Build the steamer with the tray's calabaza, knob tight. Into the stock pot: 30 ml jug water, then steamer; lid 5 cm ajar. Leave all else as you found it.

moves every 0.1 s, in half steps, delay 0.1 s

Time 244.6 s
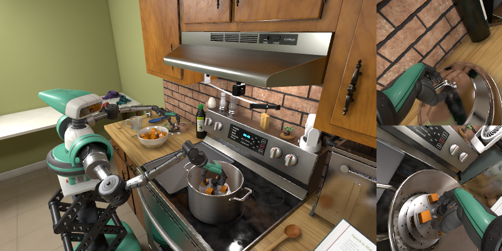C525 R522663446500600500596500527046t515516624i521577625m504577625r488580621l472580609e424644411 L466690666530595508408531474032t515477624i521430625m504429625r487429621l473427609e355642619

Rr500500501
L504500498
Rr499500500 L502500499
Rr499500500
hold
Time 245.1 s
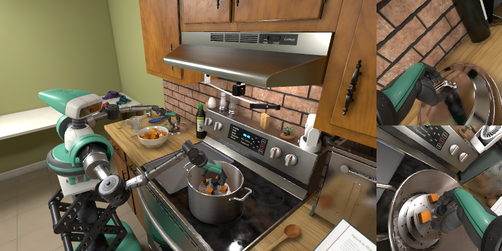C525 R522663446500600500596500527046t515516624i521577625m504577625r488579622l472580609e424644411 L466690665529595508408531474032t515477624i521430625m504429625r487429621l473427609e355642618

R500492500 Lt500496500i500504500m500504500r500504500l500504500
R500478500 L500502500
R500450500r500499500 Lt500496500i500504500m500504500r500505500l500505500
R500422500 L500502500t500497500i500504500m500504500r500504500l500505500
R500402500 Lt500497500i500504500m500504500r500504500l500505500
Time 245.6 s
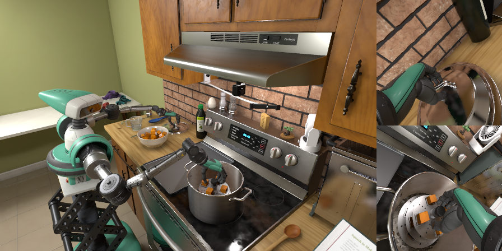C525 R522656446500600500596500527046t515516624i521577625m504577625r487578622l472580609e426641413 L466690665529595508408531474024t515473624i521434625m504434625r487434621l473432609e355642618

R499394503 L500500500t500497500i500504500m500504500r500504500l500505500
R488398512500496500500 Lt500497500i500505500m500504500r500505500l500505500
R471406528500492500500 Lt500497500i500505500m500504500r500505500l500505500
R453426547500488500500 Lt500496500i500505500m500504500r500505500l500506500
R438454563500484500500 Lt500496500i500505500m500504500r500505500l500506500
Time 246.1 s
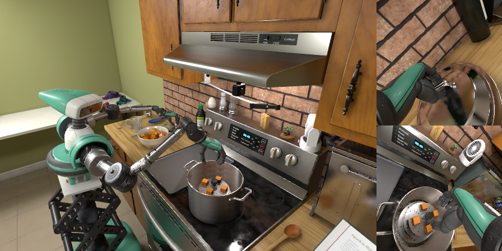C525 R518631450500600500595500530046t515516624i521577625m504577625r487578622l472580609e431631418 L466690665529595508408531474012t515468624i521442625m504440625r487441621l472441609e356642618

R429476571500482500500 L500492500t500496500i500505500m500505500r500505500l500506500
R425488573500480500500 L500480500t500496500i500505500m500505500r500505500
R426492575501480502500 L499458498t500501500i500504500m500505500r500504500
R425494573501480502500 L499428498t500497499i500502499m500499500r500501500l500502500
R436494562501482502500 L497402488t500490497i499504498m500500499r500501500e485446505
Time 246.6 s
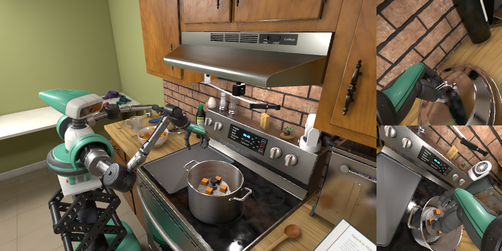C525 R500626468500600500589500545046t515516624i521577625m504577625r487578622l472580609e429633416 L466685665529595508408531474007t516469625i521447626m504447625r487447622l472448609e355639619

R452496544501486502500 L494390476t501482495i499506498m500501499e481434506
R471498524 L490394458t501480494i499508497m500503499r500502499e470428507
R487498510503496501500 L487402442500502500500t501483494r501504498e461428507
L484414426500504500500t501485495i500511495m500503498
L483428413
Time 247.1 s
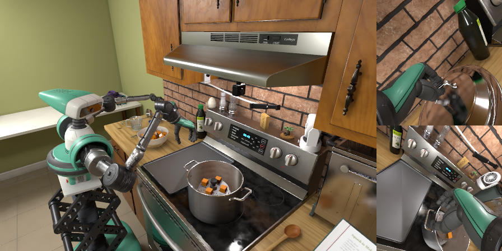C525 R491625477500600500585500553046t515516624i521577625m504577625r487578622l472580609e429633416 L465660656530595508408531475002t516463624i521445626m504447625r487447622l472449610e346621621

L488438405501504502500
L494446400501504502500t500486495r500503499
L503454395500506500500e493450479
L511462392498506501500e503452472
L516470390e516458468
